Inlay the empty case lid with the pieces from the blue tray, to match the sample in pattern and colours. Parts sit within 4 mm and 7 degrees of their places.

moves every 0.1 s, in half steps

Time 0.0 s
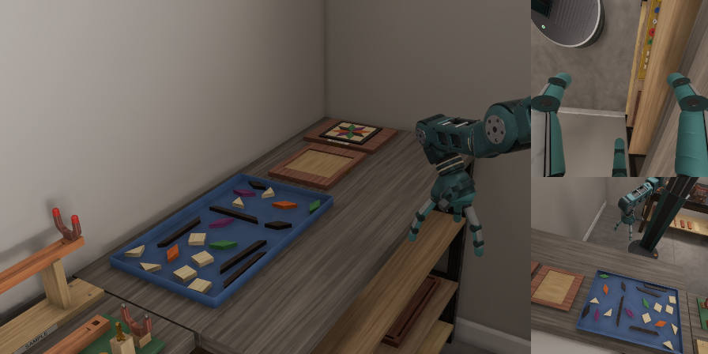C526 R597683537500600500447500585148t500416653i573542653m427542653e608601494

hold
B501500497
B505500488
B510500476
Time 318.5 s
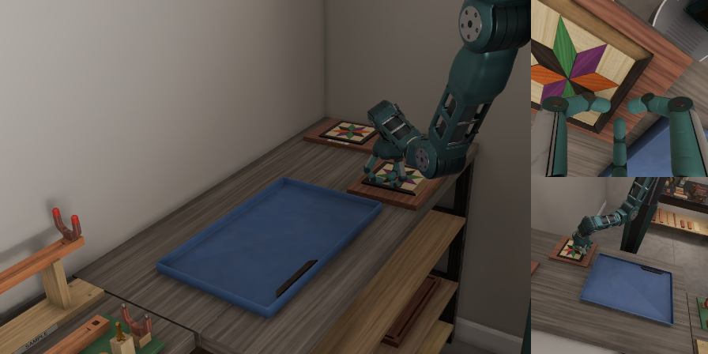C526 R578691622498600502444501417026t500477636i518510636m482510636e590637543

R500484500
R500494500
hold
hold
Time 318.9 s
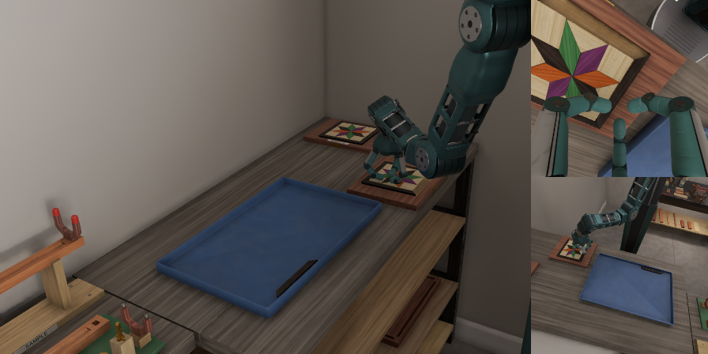C526 R578689622498600502444501417026t500478636i518511636m482511636e590637544

Rt500501500
Rt500509504i497498503m503498503
Rt500526508i497499516m503498516
Rt500542505i499499523m501499523
Rt500547494i498499519m502499519
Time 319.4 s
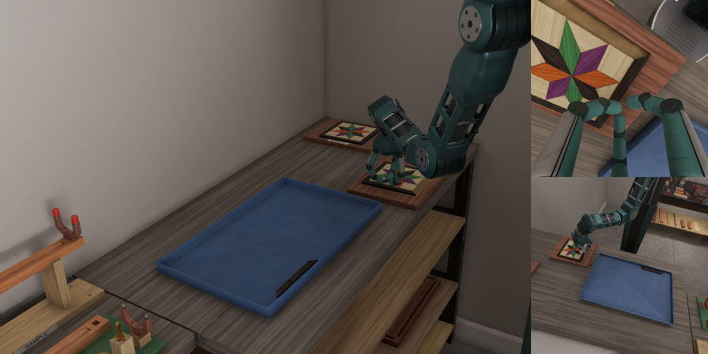C526 R578689622498600502444501417013t500502646i518511652m482511652e590637544

Rt500531491
hold
Rt500504496i496498500m503498500
Rt500497502i497498497m504498497
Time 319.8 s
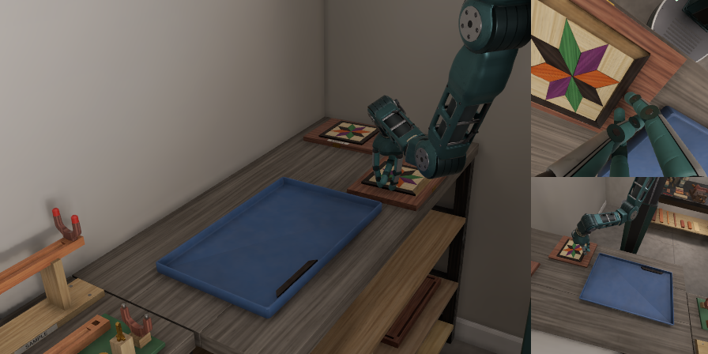C526 R578689622498600502444501417030t500533637i516509661m484509661e590637544

Rt500490507i495497485m505497485
Rt500473515i499499466m502499466
Rt500471514i503502458m497502458
Rt500481508i508505467m492505470
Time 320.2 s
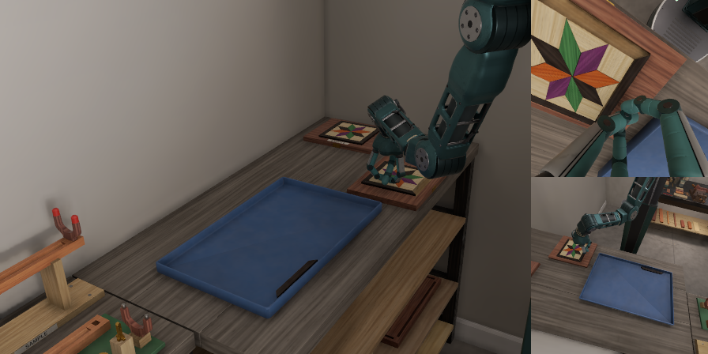C526 R578689622498600502444501417018t500522641i513507634m488507634e590637544

Rt500483510i504503480
Rt500490505i504502495m497502492
Rt500495502i502501498m498501496
R498500501t500496501
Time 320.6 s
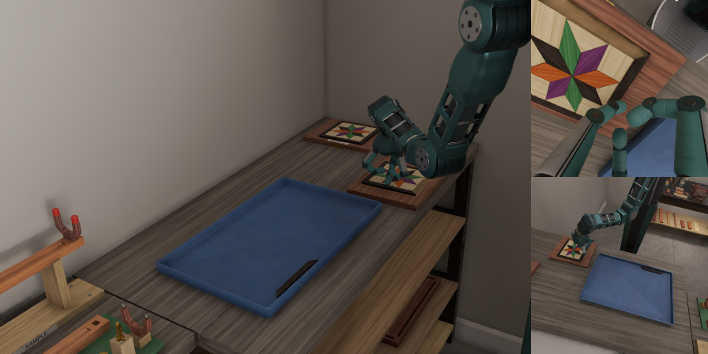C526 R578689622498600502444501417011t500502653i517510615m484509614e590637544

R487496497502498501500
R473494491503496503500
R455492481505496503500
R439490474505494503500
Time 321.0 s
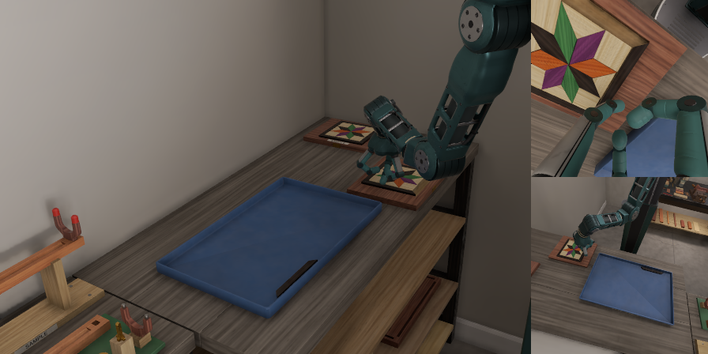C526 R574688621496600504445501416010t500500653i517510613m483510613e589637542

R423488461505490505500
R413490450505488505500
R406490437504488507500
R404492425504488507500
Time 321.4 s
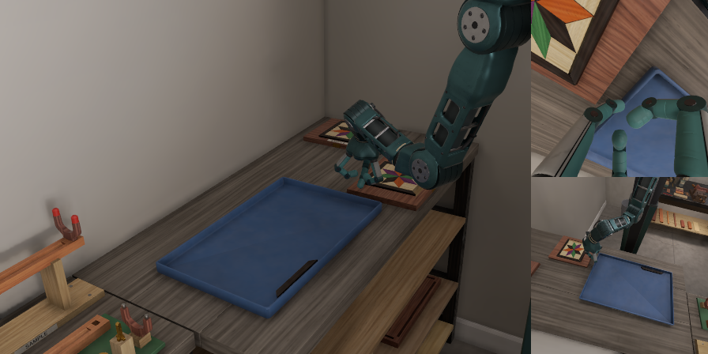C526 R554686610492599508452503412010t500500653i517510613m483510613e586639535

R405492414504486507500
R412496406502486508500
R420498400502486508500
R429500395500486508500
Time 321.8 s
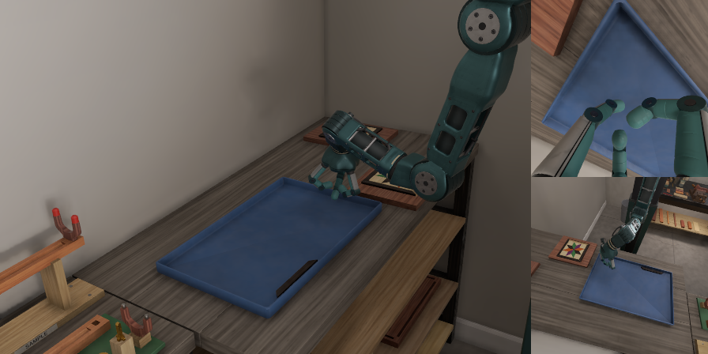C526 R537684594487599510460504408010t500500653i517510613m483510613e585641526

R440500388500486508500
R449502385500484506500
R460506380499484504500
R472508379499484504500
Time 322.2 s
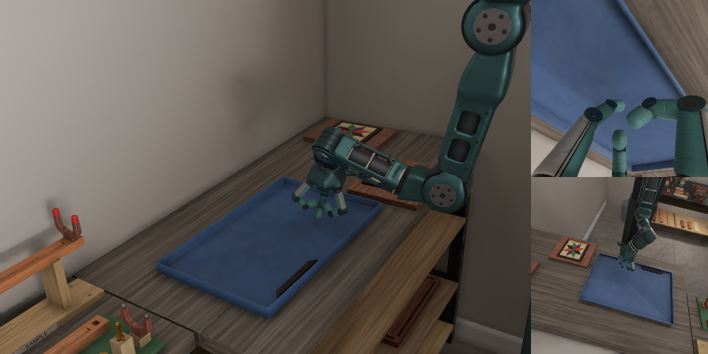C526 R524685567481598510471504404010t500500653i517510613m483510613e588642517

R485510388499486502500
R495512402498488501500
R502512418498490501500
R509514435498490501500
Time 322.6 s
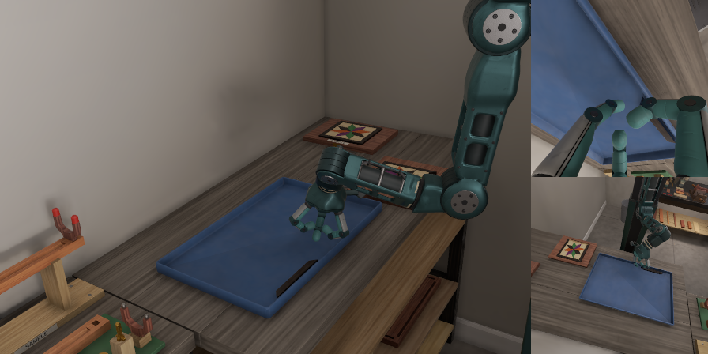C526 R522687547479598508479504402010t500500653i517510613m483510613e594643513

R510512456498492499500
R507508473499496498500
R503504487499498498500
hold
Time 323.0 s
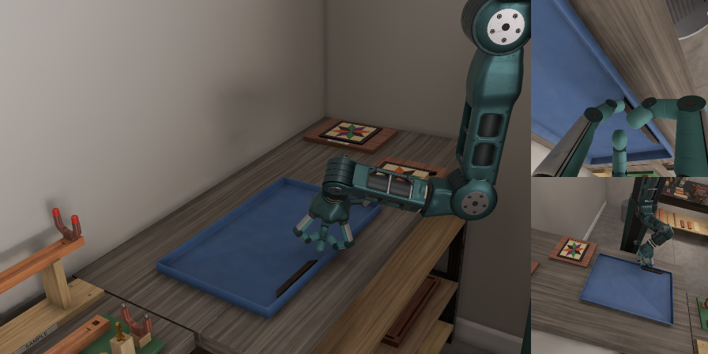C526 R524689538480598507484504401010t500500653i517510613m483510613e597643512

hold
hold
hold
R501512502
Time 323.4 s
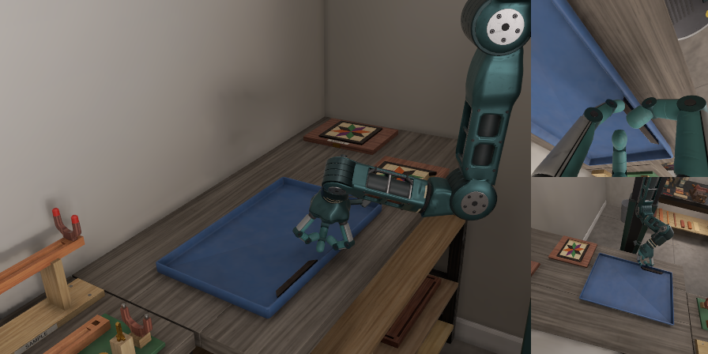C526 R523689538480598507484504401010t500500653i517510613m483510613e597643512

R501524502
R500530500
R500528500
R500520500
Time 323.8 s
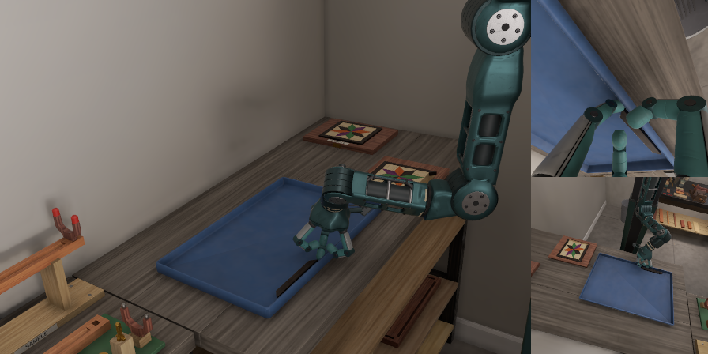C526 R524695538480598507484504401010t500500653i517510613m483510613e598643512

R500510500
R496504493
R490502486
R484502480
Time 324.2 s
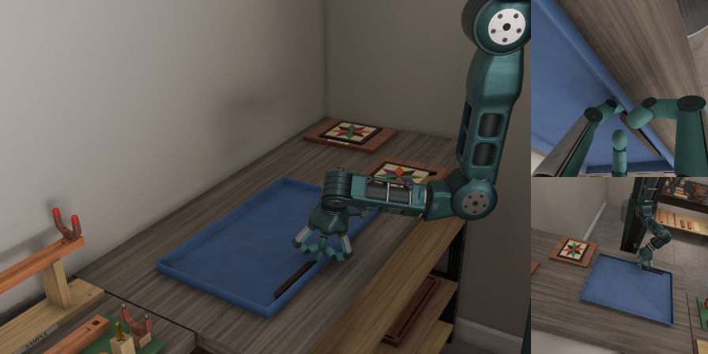C526 R522696537480598507484504401010t500500652i517510613m483510613e597643512

R481502476
R481502476t500499500
R481500478
R487500483
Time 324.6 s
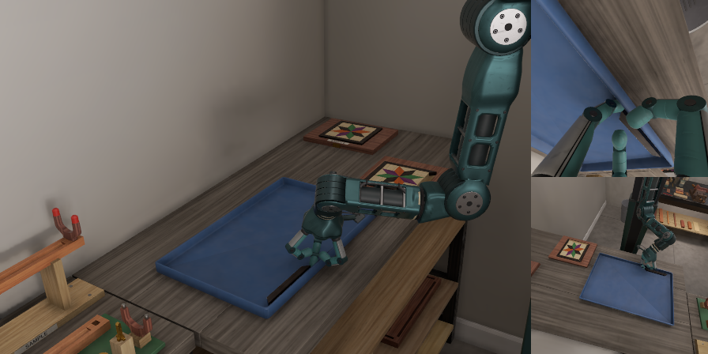C526 R519696532480598507484504401009t500500652i517510613m483510613e593643512

R490500488
hold
hold
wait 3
R500498500
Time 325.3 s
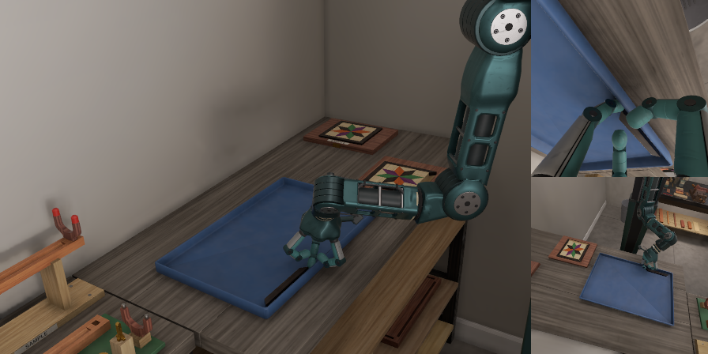C526 R518696531480598507484504401010t500500652i517510613m483510613e592643511

R502494501
R502484501
R500474500
R499470498
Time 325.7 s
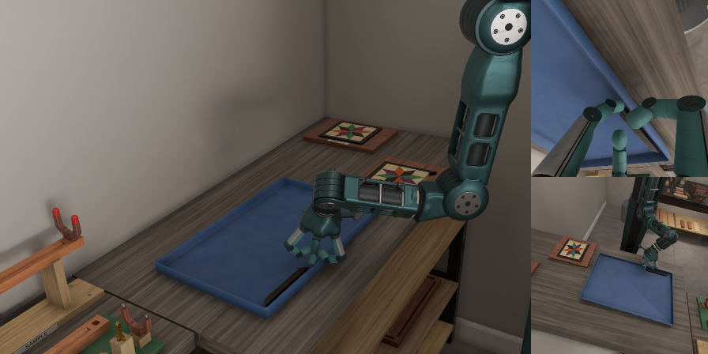C526 R518692531480598507484504401010t500500652i517510613m483510613e592643511

R501474496
R501486498
hold
hold
hold
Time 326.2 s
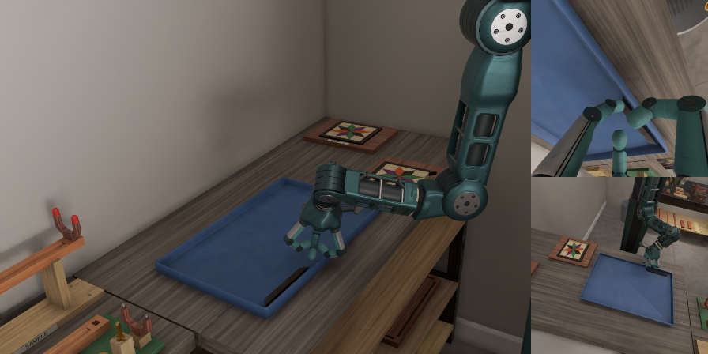C526 R518689531480598507484504401010t500500652i517510613m483510613e592643511

hold
R502512499
R502524499
R500528500
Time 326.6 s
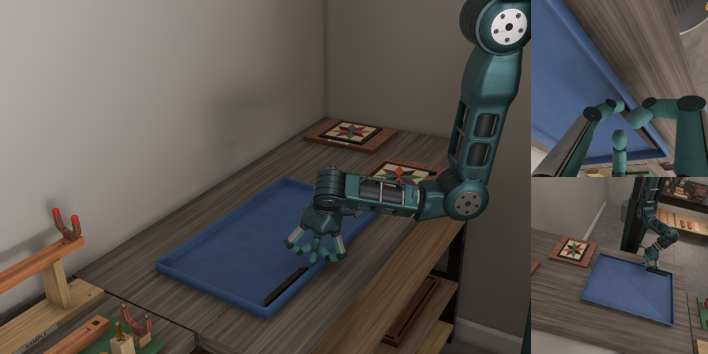C526 R518691531480598507484504401010t500500652i517510613m483510613e592643511

R500526500
R500520500
R500510500
R494504502
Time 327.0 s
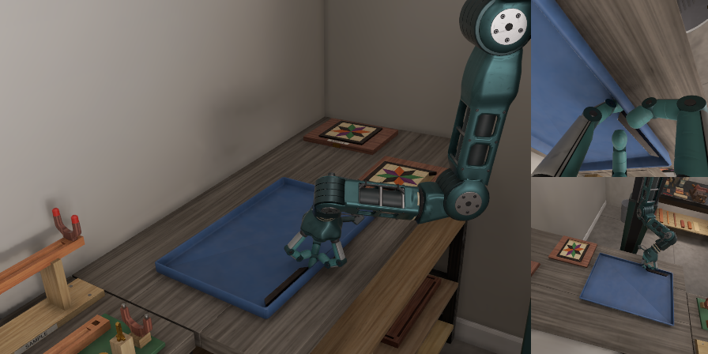C526 R518696531480598507484504401010t500500652i517510613m483510613e593643511

R488502503
hold
Rt500500501
hold
hold
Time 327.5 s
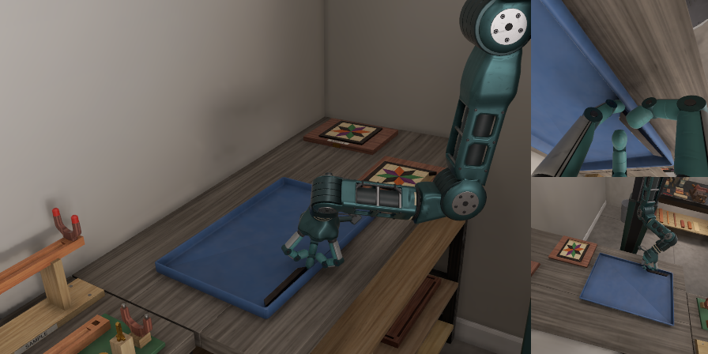C526 R517696531480598507484504401010t500501652i517510613m483510613e591643511

hold
R502502501496488501500
R507502502493476504500
R509502502493470506500t500498500
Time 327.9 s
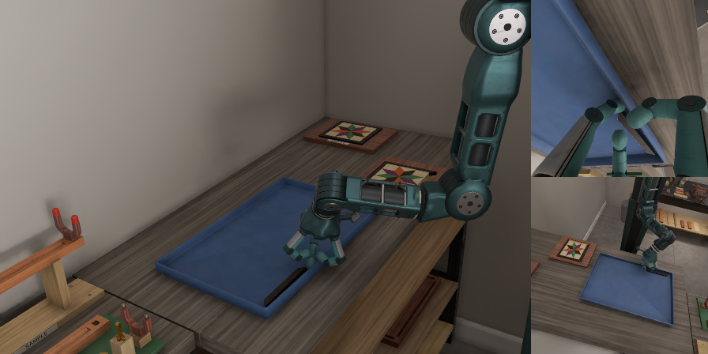C526 R517696531478597501495500400010t500501652i517510613m483510613e594643512

R506502498493470506500
R500502494495480504500
R497500488t500499501
R492500486
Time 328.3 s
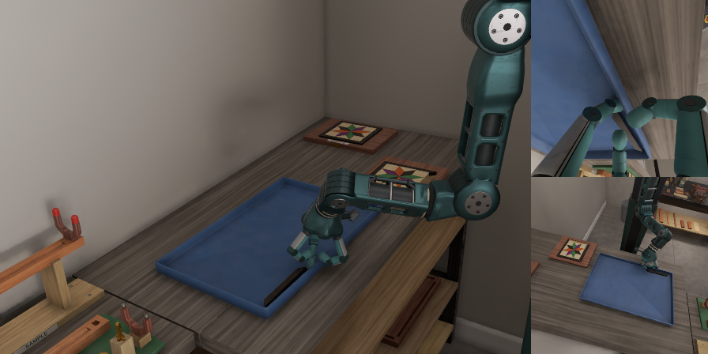C526 R517696530476597496507497400010t500499652i517510613m483510613e598643512

R488502487
R487502485
R487502483
R484502480
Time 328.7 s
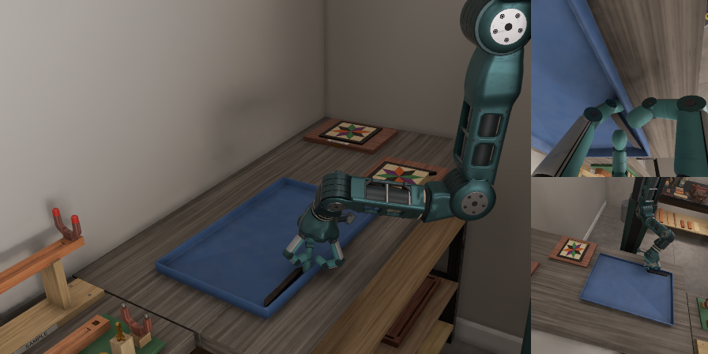C526 R515696526476597496507498400009t500500653i517510613m483510613e596643512

R479502477
R474502472
R472502468
R471502464
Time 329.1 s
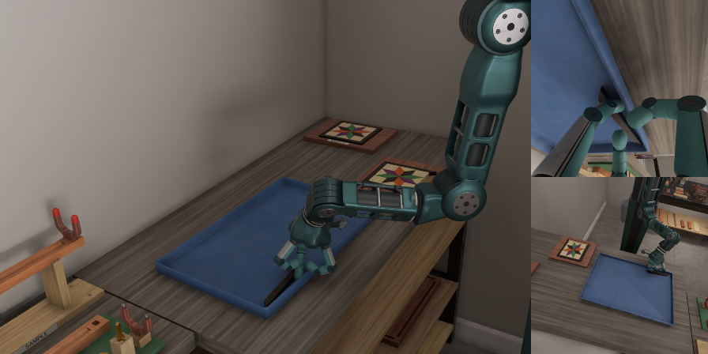C526 R509696520476597496506498400010t500500653i517510613m483510613e591643511

R471502464
R471502464
R472502468
R476502473
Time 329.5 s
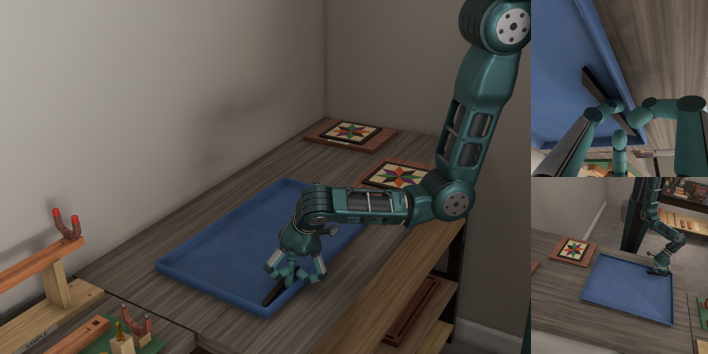C526 R504696514476597496506498400010t500500652i517510613m483510613e584642509

R476500480
R477500492
R478502502
R482502511
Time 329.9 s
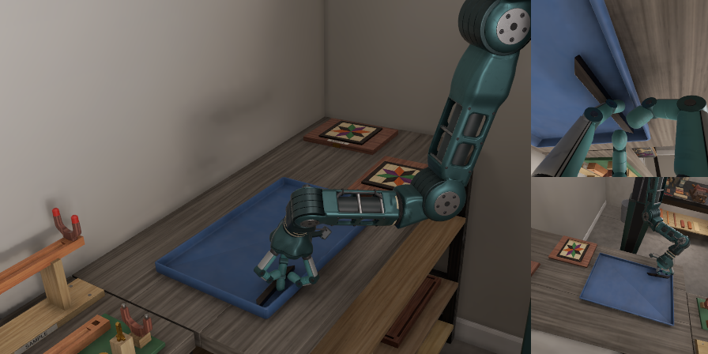C526 R500696512476597496506498400010t500501652i517510613m483510613e580641508

R483500515
R482500517t500498501
R480502518
R482500517t500498501
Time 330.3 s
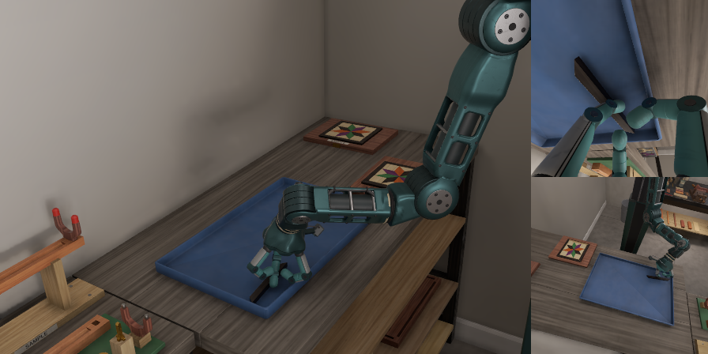C526 R495696515476597496507497400010t500501652i517510613m483510613e576640508

R487500512
R493500506t500498501
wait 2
Rt500498501
hold
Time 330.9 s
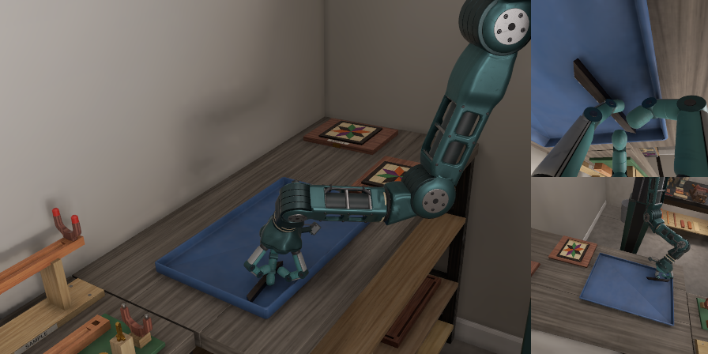C526 R494695517476597496506498400010t500500653i517510613m483510613e575640509

hold
R502500499
R502496499
R502486499
R501476498t500501500
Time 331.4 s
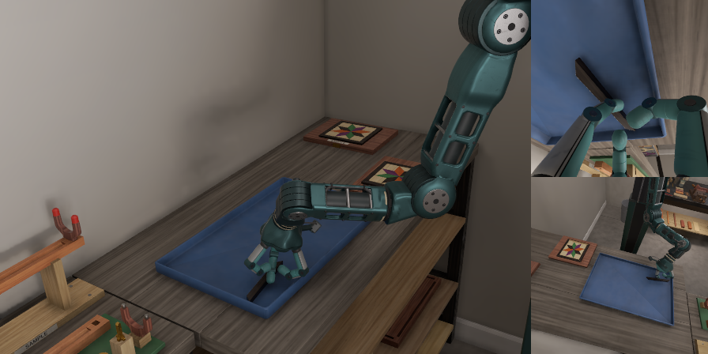C526 R495694517476597496506498400011t500498653i517510613m483510613e575640509

R501468498
R500462500
R498464501t500501499
R498472501
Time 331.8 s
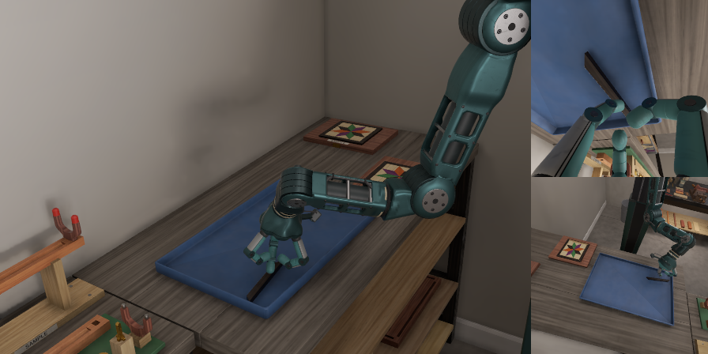C526 R495686516476597496507498400009t500500653i517510613m483510613e575640509

R500484500
hold
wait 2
Rt500496502i501501504m499501504
Rt500475508i509505521m491505521
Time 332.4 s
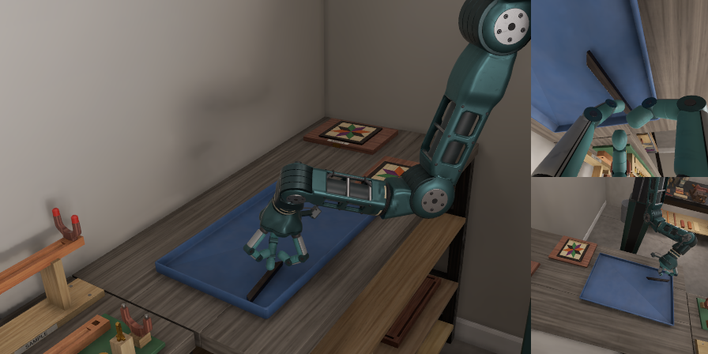C526 R495685516476597496506498400010t500500653i517510614m483510614e574639509

Rt500450508i530517537m470517537
Rt500432501i544526534m456526534
Rt500441493i547527518m453527518
Rt500463492
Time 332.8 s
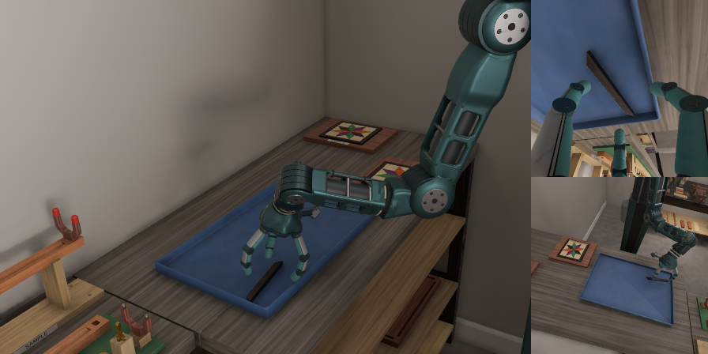C526 R495685516476597496506498400101t500442660i551529652m449529652e574639509

hold
Rt500494498
Rt500498499
R500500500499498498500t500505499i495497500m505497500
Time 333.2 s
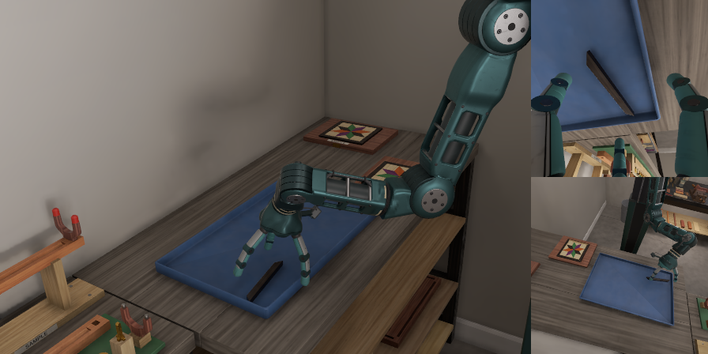C526 R495685516476597496506498400148t500416653i572542653m428542653e574639509

R499500498499494498500t500511500i490494500m510495500
R499502498499488498500t500512500i490494500m510494500
R499502498501484496500t500510500i491495500m509495500
R501502496500482494500i491495500m509495500
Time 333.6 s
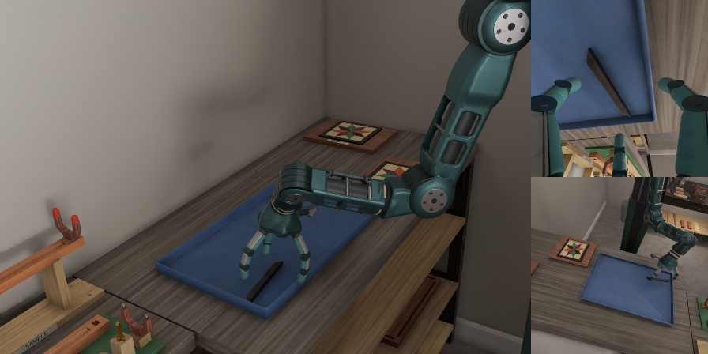C526 R495685516479598494516497401123t500430653i560535653m440535653e574639509

R500504494500478494500t500505500i490494500m509495500
R501506496500474492500t500505500i491495500m509495500
R499506498500470492500t500507500i491495500m509495500
R499504496502466491500t500508500i490494500m509495500
